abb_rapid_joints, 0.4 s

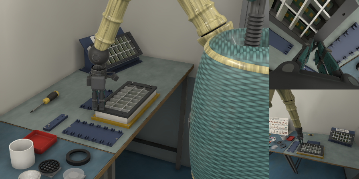R joints 145 11 -7 124 -13 -19 -11, 602 -325 72, 3 1 -100, -20 98 0, 17. Torso joints 594. Base. Camera 185 1008 790, 17 -89 -42, -98 -20 2
MoveAbsJ [145.2,10.8,-6.6,123.8,-13.0,-19.2,-11.2], vmax, fine, tool0;
g_MoveTo 17.0;
Set_torso [593.6];
Set_base [0.0,0.0,0.0];

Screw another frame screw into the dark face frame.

MoveAbsJ [145.4,15.5,-3.2,124.0,-27.2,-21.2,-29.7], vmax, fine, tool0;
g_MoveTo 0.0;
